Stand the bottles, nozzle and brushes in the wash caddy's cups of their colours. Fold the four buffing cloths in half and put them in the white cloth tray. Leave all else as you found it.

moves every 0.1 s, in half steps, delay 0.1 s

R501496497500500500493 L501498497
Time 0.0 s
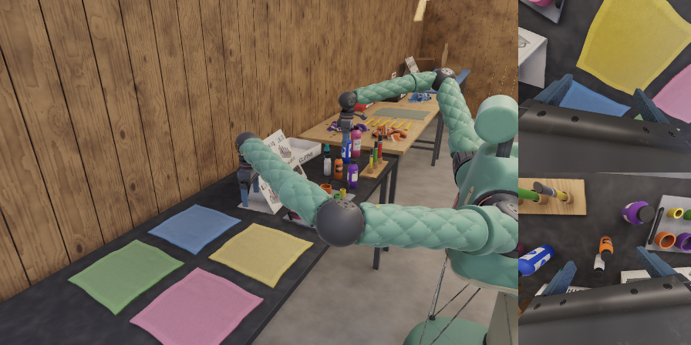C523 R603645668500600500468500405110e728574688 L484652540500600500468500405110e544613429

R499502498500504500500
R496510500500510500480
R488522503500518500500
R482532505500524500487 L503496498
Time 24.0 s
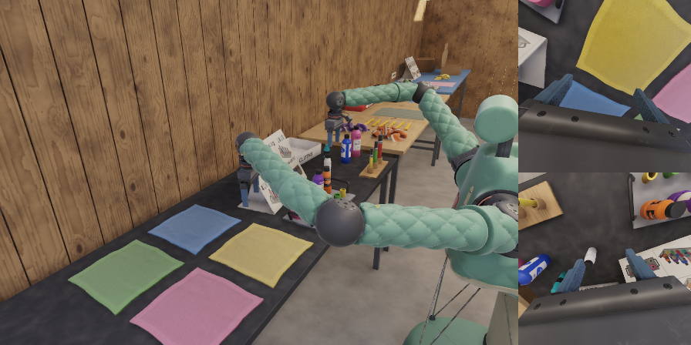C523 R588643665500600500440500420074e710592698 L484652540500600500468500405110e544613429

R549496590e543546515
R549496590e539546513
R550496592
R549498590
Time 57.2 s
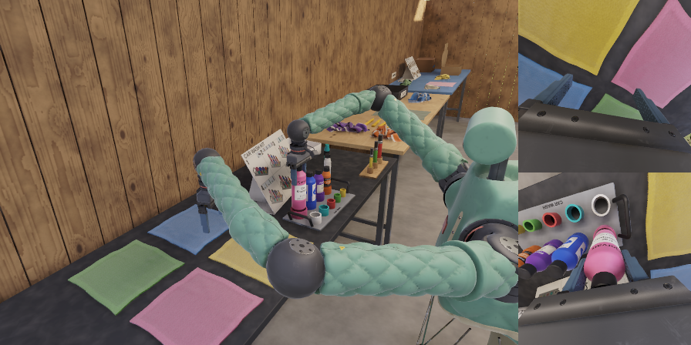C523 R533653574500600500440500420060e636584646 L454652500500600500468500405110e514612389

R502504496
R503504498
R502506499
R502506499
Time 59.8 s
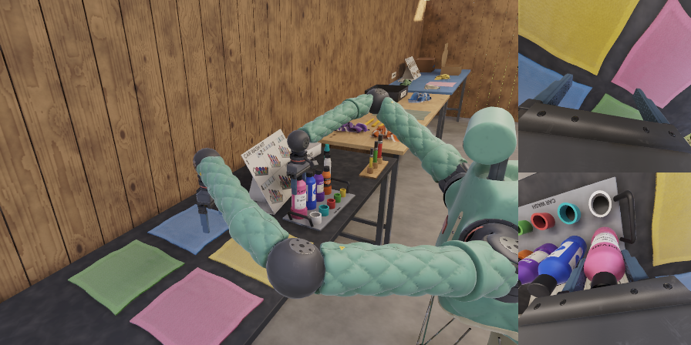C523 R533663574500600500440501420060e634587647 L454652500500600500468500405110e514612389

hold
hold
hold
R503496498
hold
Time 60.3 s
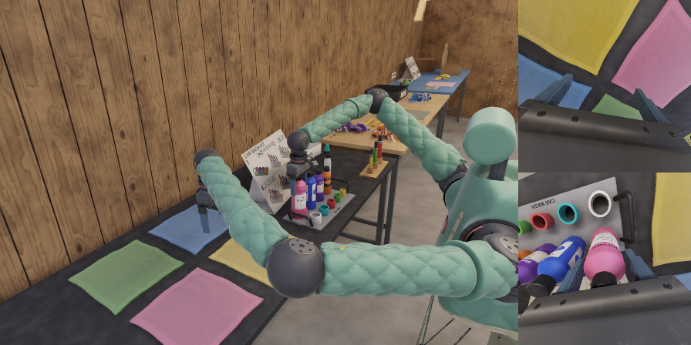C523 R533663574500600500440500420073e634587647 L454652500500600500468500405110e514612389

hold
hold
R502484499
R502466499
R502444499
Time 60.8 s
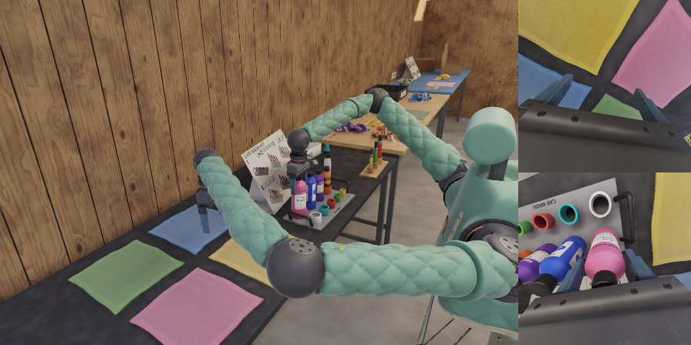C523 R533661574500600500440500420073e634587647 L454652500500600500468500405110e514612389

R502430499
R502408499e500478488
R507400503e506480491
R518412529
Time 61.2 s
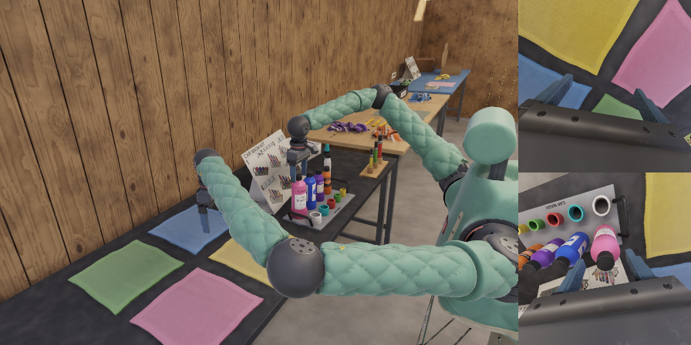C523 R533646574500600500440500420073e637582645 L454652500500600500468500405110e514612389

R535438558
R548470581501500502500e561526535
R552490592502500503500e567540540
R554502594502500503500e568546539
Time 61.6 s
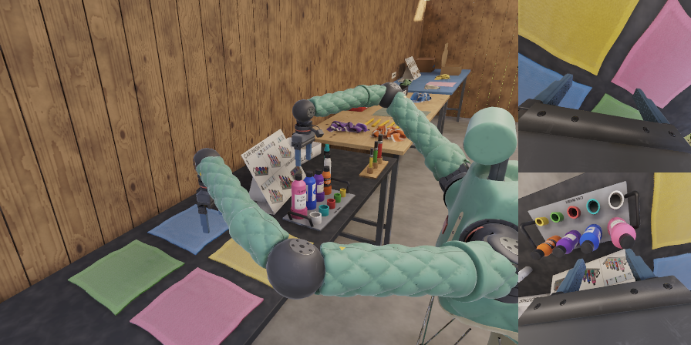C523 R540635587499600500440500420073e648582649 L454651500500600500468500405110e514612389

R555504596502500503500e570546535
R554502594504500502500e568546532
R554500591505500504497e566548529
R553502590e564552525
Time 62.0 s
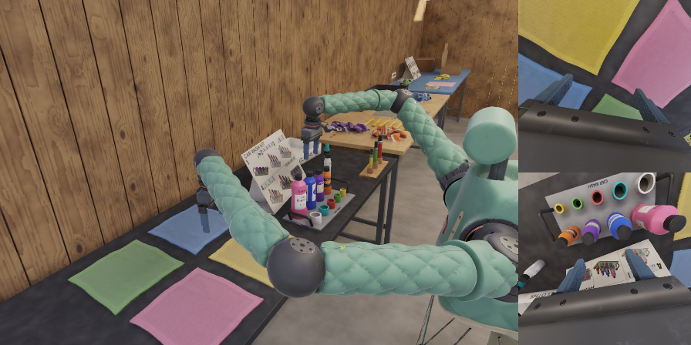C523 R551636607497600502440500420073e666591657 L454651500500600500468500405110e514612389

R554502591504500502495e562552522
R551502591504500502500e560552519
R551502591505500504500e559554517
R552502592
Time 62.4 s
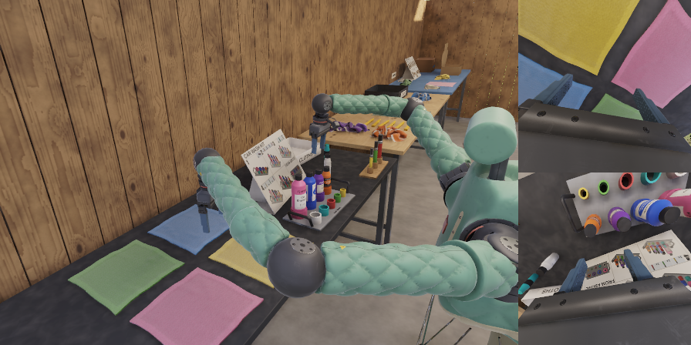C523 R562638627494600504440500420068e682603662 L454652500500600500468500405110e514612389

R554500594504500502495
R554500591502500503500
R552502592503500505500
R552504595505500504500
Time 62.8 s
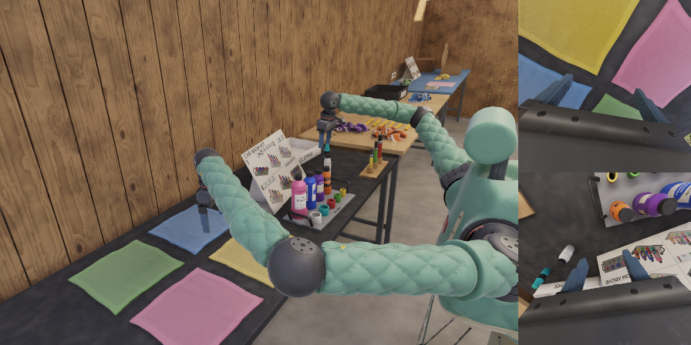C523 R573638646491599505440499420063e696615665 L454652500500600500468500405110e514612389

R547504596504500502495
R540506598504500502500
R535508599504500502500
R529510600505500504500
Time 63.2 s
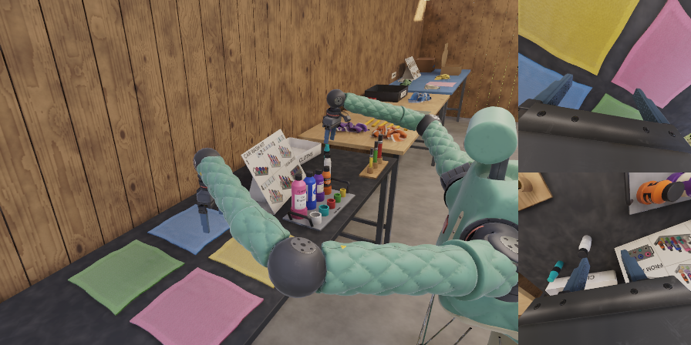C523 R582640667489599507440499420058e707626665 L454652500500600500468500405110e514613389

R522512600
R518514605505500504500
R514514603505502504500
R512514604505502504500e492506503
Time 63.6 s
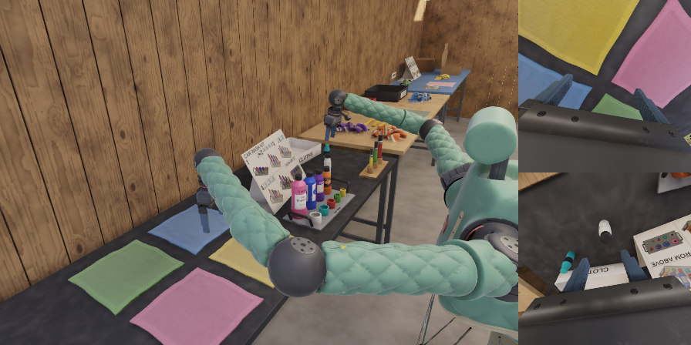C523 R586644689486599509440499420058e711632665 L454652500500600500468500405110e514613389

R511514602505500504500
R512516604
R512514604503500505500
R511518602
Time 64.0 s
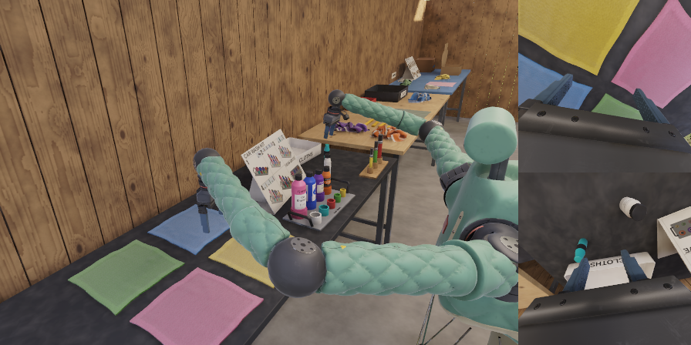C523 R589648711484598511440499420058e711634665 L454652500500600500468500405110e514613389

R512528599
R509548580
R506572561
R503590531
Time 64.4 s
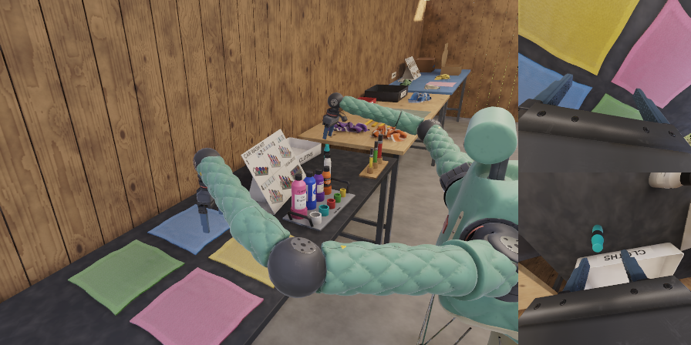C523 R591657730483598511440499420058e709633665 L454652500500600500468500405110e514613389

R502598511
R502588499
R501572494
R500552496
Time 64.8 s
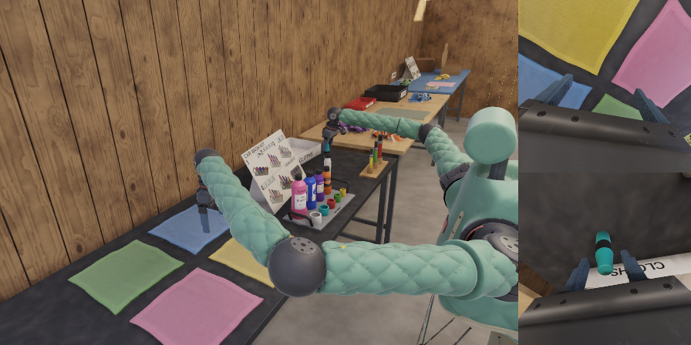C523 R591677733483598512440499420058e711637665 L454652500500600500468500405110e514613389

R501538497
R501516497
hold
hold
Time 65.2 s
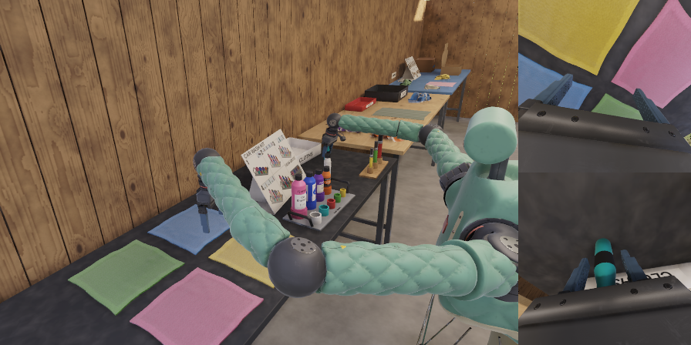C523 R591684733483598512440499420058e712638665 L454652500500600500468500405110e514613389

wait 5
R502494496502500499494
hold
R501496497500500500500
R501496497500500500494
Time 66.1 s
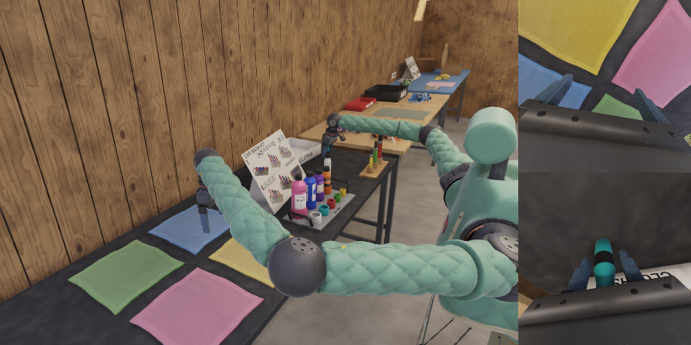C523 R591684733483598513440500420052e712638665 L454652500500600500468500405110e514613389

hold
R502494496500500500494
hold
R502496499500500500494
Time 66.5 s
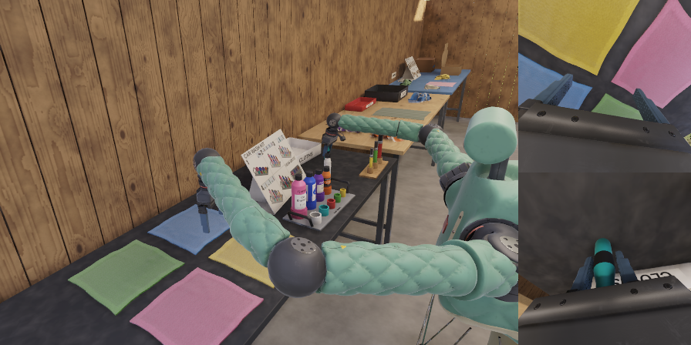C523 R591684733483598512440500420040e712638665 L454652500500600500468500405110e514613389

R502496499
R501496497500500500494
hold
hold
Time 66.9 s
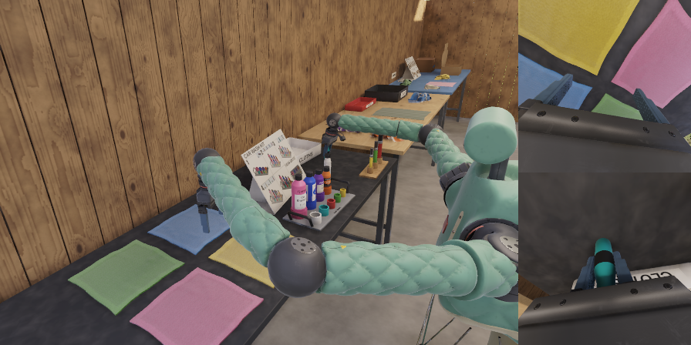C523 R591684733484598512440500420031e711638665 L454652500500600500468500405110e514613389

hold
R502496496501500502494
hold
hold
hold
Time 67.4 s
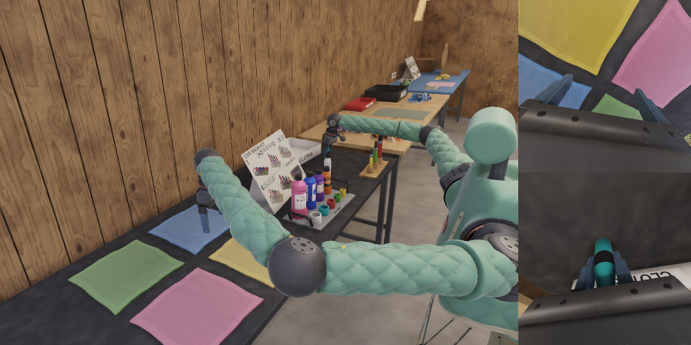C523 R591684733483598513440500420031e712639665 L454652500500600500468500405110e514613389

R501482497
R501464497
R501444497
R503428498e475478506
R503408498e474474505
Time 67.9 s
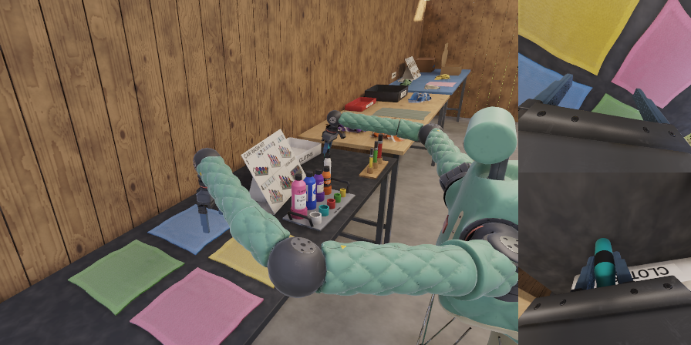C523 R591678733483598512440500420031e711638665 L454652500500600500468500405110e514613389

R501398494499500498500e473470503
R502392484e475464502
R505398471e478468502
R507416445
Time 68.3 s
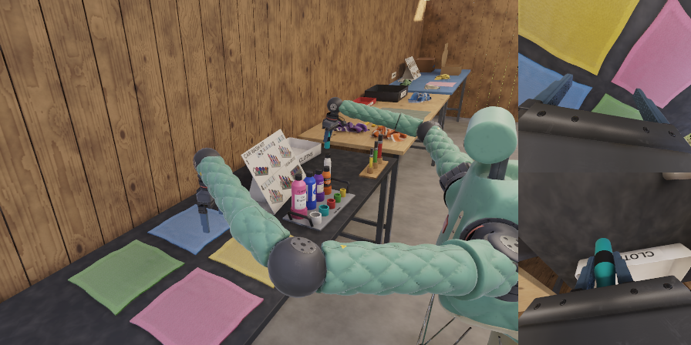C523 R591659732483598512440499420031e709634665 L454651500500600500468500405110e514612389

R510440420
R513466401
R513484394
R514496393
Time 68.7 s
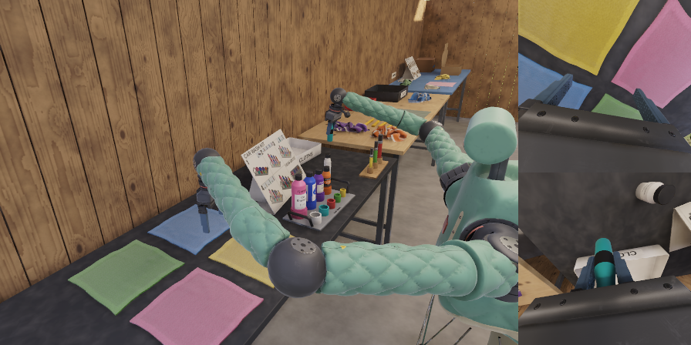C523 R593646717483598513440500420031e712635665 L454651500500600500468500405110e514613389

R514498389
R513498391
R514498389
R512496393
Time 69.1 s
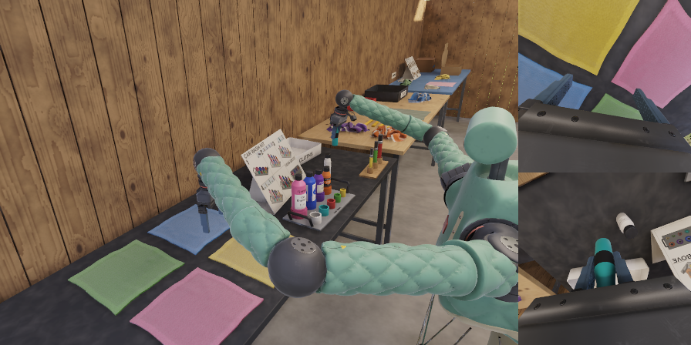C523 R595646695483598513440500420031e718642664 L454652500500600500468500405110e514613389

R513498391
R513498391
R513496391
R512496390
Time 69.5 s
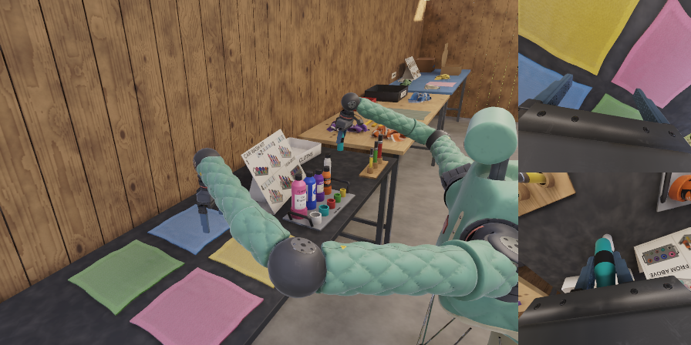C523 R598646674483598513440500420031e721647663 L454652500500600500468500405110e514613389

R513496391e499490503
R512498390e497484502
R508498390e489476505
R499498391
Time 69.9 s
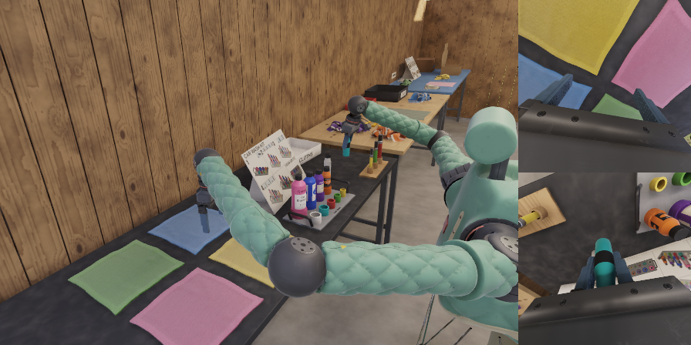C523 R600646652483598513440500420031e721647663 L454651500500600500468500405110e514613389

R490500392
R478500393
R468502395
R457502399
